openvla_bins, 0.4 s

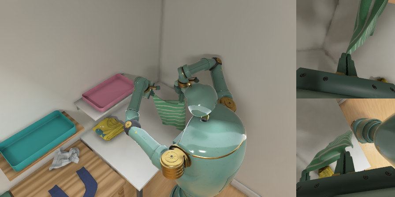R 203 9 1399, 0 74 67, 52 58 -63, 3. L 30 -30 1543, 35 29 89, -36 92 -16, 2. Base. Camera 2106, 1 -74 -67

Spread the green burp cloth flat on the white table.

132 137 130 127 104 106 0 130 113 117 135 120 166 2 128 128 128
